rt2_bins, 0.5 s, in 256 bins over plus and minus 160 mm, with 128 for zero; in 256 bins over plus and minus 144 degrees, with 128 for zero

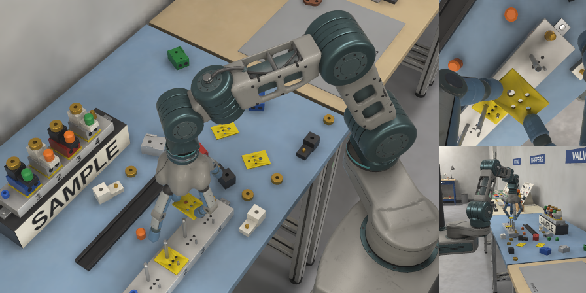R 441 209 130, 0 0 -100, -100 6 0, 39, tips 0 -28 156, 97 0 156, 0 30 157, -98 0 155. Base. Camera -19 742 1149, 37 -52 -77, -82 -57 0

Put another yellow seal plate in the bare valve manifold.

0 119 143 122 128 128 131 216 128 128 128 128 128 128 128 128 128 128 128 128 128 128 128
